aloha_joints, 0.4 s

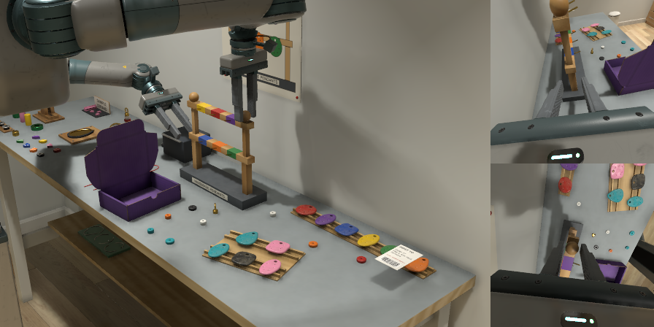R joints 95 21 -108 98 -88 73 155, 597 -62 258, 0 -1 -100, -98 -19 0, 37. L joints 24 48 -39 85 -66 62 -84, 565 231 127, 10 -86 -50, -99 -12 0, 42. Torso joints 877. Base. Camera -295 -1435 826, 50 77 -40, 83 -55 -2
[0.427, 0.843, -0.677, 1.488, -1.160, 1.076, -1.462, 0.33, 1.654, 0.371, -1.890, 1.708, -1.537, 1.279, 2.698, 0.29, 0.877, 0.000, 0.000, 0.000]

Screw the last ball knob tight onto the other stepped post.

[0.426, 0.842, -0.677, 1.485, -1.160, 1.077, -1.464, 0.33, 1.652, 0.372, -1.890, 1.712, -1.542, 1.279, 2.280, 0.29, 0.878, 0.000, 0.000, 0.000]
